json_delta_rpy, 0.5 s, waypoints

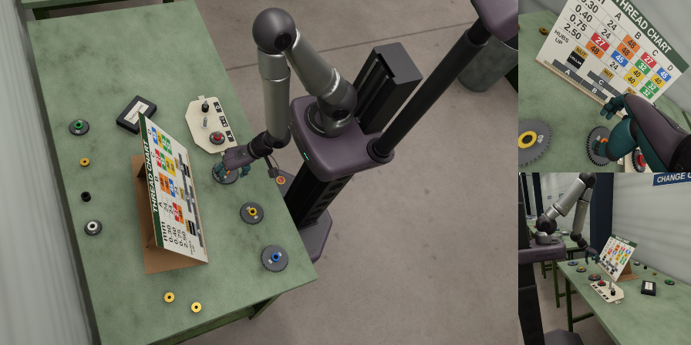R 357 23 100, 0 0 -100, 98 -18 0, 49, tips 15 15 124, 24 79 125, 7 79 125, -10 40 66, -21 39 60. Base. Camera 717 567 1335, -32 -37 -87, -91 36 18

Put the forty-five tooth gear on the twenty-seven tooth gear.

{"arm": {"position": {"x": -28.1, "y": 148.9, "z": -13.2}, "rotation": {"roll": 0.2, "pitch": 0.0, "yaw": 36.0}, "thumb": {"thumb_x": 0.1, "thumb_y": -0.1, "thumb_z": 0.0}, "index": {"index_x": 0.1, "index_y": -0.3, "index_z": 0.0}, "middle": {"middle_x": 0.0, "middle_y": 0.1, "middle_z": 0.0}, "ring": {"ring_x": 0.0, "ring_y": 0.0, "ring_z": 0.2}, "little": {"little_x": -0.1, "little_y": 0.5, "little_z": -0.2}}, "base": {"forward": -0.2, "left": 0.2, "turn_left": 0.0}}
